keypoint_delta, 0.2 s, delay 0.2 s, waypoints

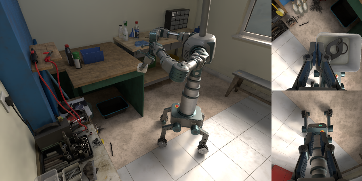R 146 598 1359, 1 100 0, 20 0 98, 14. L 38 574 1125, -48 86 17, 20 -8 98, 2. Base. Camera 924, -1 57 82, 100 1 0

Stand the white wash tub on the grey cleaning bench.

R498501492498500502498499502 L496502492501501496503501505 B491480477
